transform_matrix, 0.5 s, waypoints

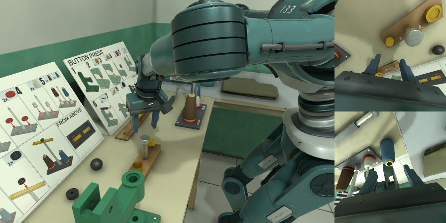R 393 -297 145, -45 11 -89, -25 -97 0, 70. L 466 184 94, 16 -18 -97, 73 68 -1, 51. Base. Camera 236 730 445, 25 -86 -45, -96 -29 3
right matrix: 0.859 -0.253 -0.445 0.393 -0.226 -0.967 0.114 -0.297 -0.459 0.002 -0.888 0.145; gripper: 0.070
left matrix: -0.663 0.732 0.156 0.466 0.710 0.681 -0.180 0.184 -0.238 -0.008 -0.971 0.094; gripper: 0.051
base: 0.000 0.000 0.000

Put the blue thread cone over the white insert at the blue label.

right matrix: 0.862 -0.252 -0.439 0.392 -0.224 -0.968 0.116 -0.297 -0.454 -0.001 -0.891 0.145
left matrix: -0.962 0.251 0.105 0.512 0.250 0.968 -0.031 0.296 -0.110 -0.004 -0.994 0.071
